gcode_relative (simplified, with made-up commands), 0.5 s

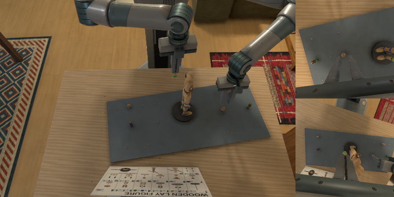R 592 60 354, 0 -1 -100, -14 99 0, 5. L 619 313 123, 13 1 -99, 10 -99 0, 26. Base. Camera 1128 7 1089, -48 -6 -88, -3 100 -6

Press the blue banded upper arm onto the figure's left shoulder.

T1 G91 G1 X-3.6 Y39.4 Z15.5 A0.3 B-0.2 C0.8 S0.4
T2 G91 G1 X0.8 Y3.9 Z-13.7
